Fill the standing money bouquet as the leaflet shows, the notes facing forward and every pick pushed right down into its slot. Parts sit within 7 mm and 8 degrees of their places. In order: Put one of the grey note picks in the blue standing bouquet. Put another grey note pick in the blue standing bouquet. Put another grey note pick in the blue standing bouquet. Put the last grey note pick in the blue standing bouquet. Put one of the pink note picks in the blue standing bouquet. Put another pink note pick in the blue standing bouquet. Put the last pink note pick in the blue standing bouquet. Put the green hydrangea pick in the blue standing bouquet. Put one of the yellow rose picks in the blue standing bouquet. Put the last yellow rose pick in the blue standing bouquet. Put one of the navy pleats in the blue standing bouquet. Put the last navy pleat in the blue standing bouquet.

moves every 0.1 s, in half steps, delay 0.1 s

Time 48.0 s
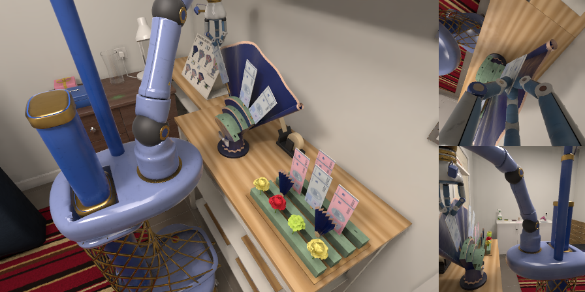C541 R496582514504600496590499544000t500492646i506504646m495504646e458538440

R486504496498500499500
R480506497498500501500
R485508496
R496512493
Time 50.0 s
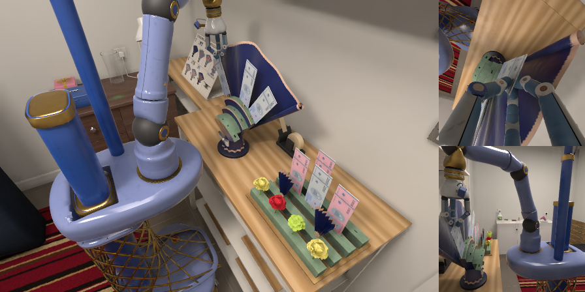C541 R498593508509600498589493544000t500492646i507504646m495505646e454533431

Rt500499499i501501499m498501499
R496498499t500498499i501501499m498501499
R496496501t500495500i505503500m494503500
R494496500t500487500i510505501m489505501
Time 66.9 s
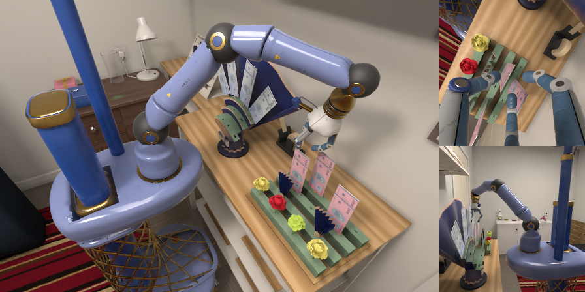C541 R565620391484594530589500545040t500472647i524514646m476514647e496548406

hold
hold
R496500501
R496504499t500503500i498499500m502499500
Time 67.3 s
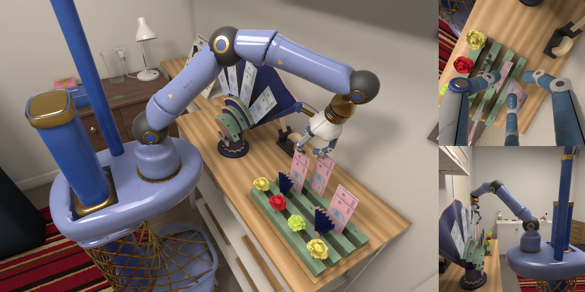C541 R566622392485594531589500545040t500472647i524514646m476514647e498550405

R494518498t500505500i496498500m504497500
R492532500t500505500
R494540500t500505500i496498500m504497500
R496538499t500505500i496497500m505498500
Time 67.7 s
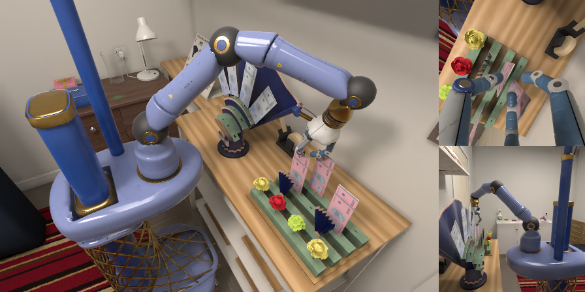C541 R565627392485594531589500545031t500477647i521512647m479512647e498550406

R499526498t500505500i496497500m505498500
R500514500t500505500i496497500m505498500
Rt500505500i496498500m505497500
Rt500505500i496498500m504497500
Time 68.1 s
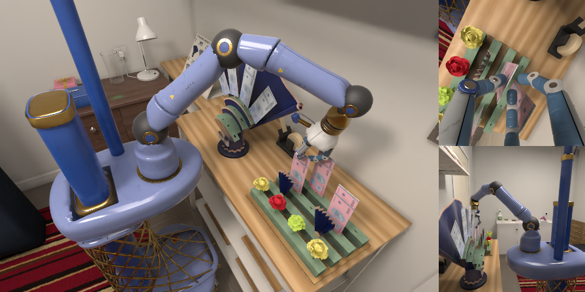C541 R566631392485594531589500545020t500483647i516509647m484509647e499552406

Rt500505500i495498500m505497500
Rt500505500i495498500m505497500
Rt500505500i495497500m505497500
Rt500505500i495497500m505497500
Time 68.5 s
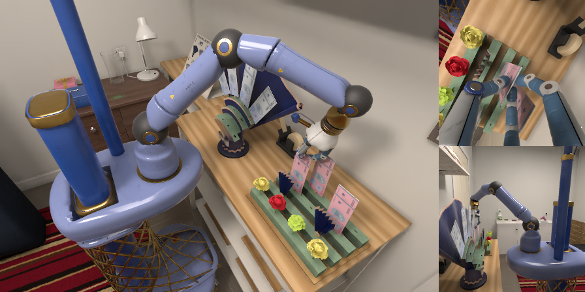C541 R566631392485594531589500545008t500489647i511507647m490506647e499552406

Rt500503500i495497500m505497500
Rt500500499i495497499m501499499
Rt500503499i498498499m502498499
R496500499t500508496i494495495m508495495
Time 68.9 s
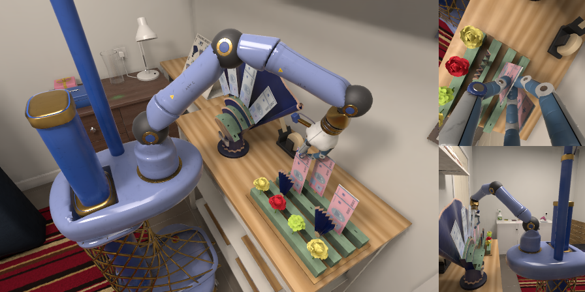C541 R566631392485594531589500545003t500490647i507505647m492505648e499552406

R496490499t500513494i489492492m514491491
R497478497t500515492i485490489m517489488
R497466497
R496460499m515489489
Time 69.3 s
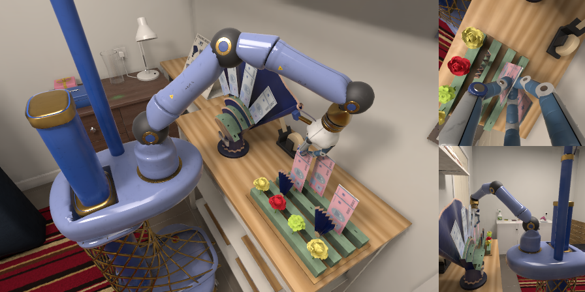C541 R566629392485594531589500545000t500492647i506505646m495504646e499551406

R496460499
R496464499
R496478499e527528507
R494492498499502502500e529532508
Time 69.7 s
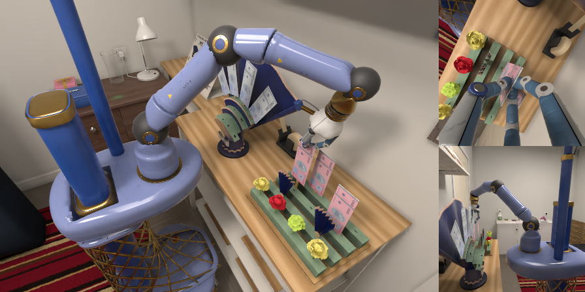C541 R566620392485594531589499545000t500492647i506505646m495504646e497550405

hold
R497502497
R494498498
R483472502499500498500i485490490m514488490
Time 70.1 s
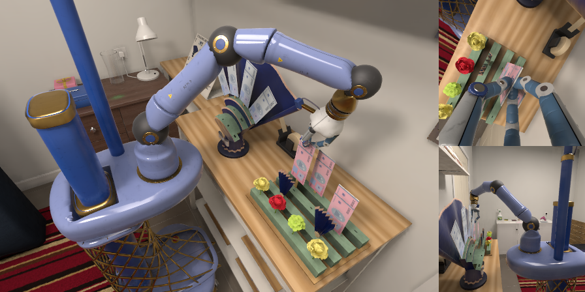C541 R566620392485594530590500544000t500492647i506505646m495504646e497550406

R465444507497498495500
R443430518498498491500
R428430528496498491500
R421434541494498492500
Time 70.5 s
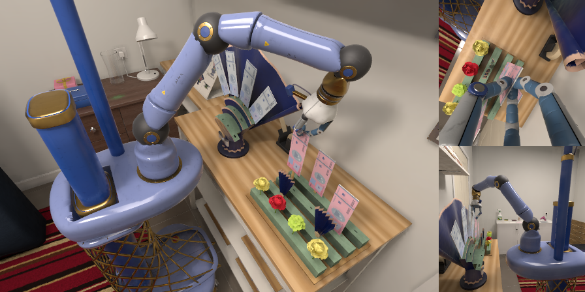C541 R558608395489595529589497545000t500492647i506504646m494504647e489543407

R417442552493498494500
R419450563493498496500
R421456570491500495500
R424462575489500495500
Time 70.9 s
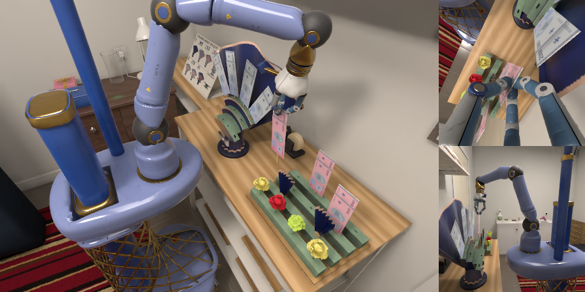C541 R542597407493597525588494546000t500492647i506504646m494504647e465531408

R425468579488500497500
R428472584488500497500
R431476587490500497500
R436480590490500497500
